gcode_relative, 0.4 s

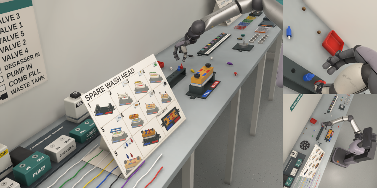R 624 -174 109, 0 0 -100, 97 -23 0, 26, tips 13 20 104, 20 59 105, 5 59 105, -8 34 55. Base. Camera -45 1241 711, 49 -75 -45, -85 -52 -5

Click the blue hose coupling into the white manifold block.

G91 G1 X2.0 Y-0.6 Z-7.2 A-0.4 B-0.1 C6.7 S26.0
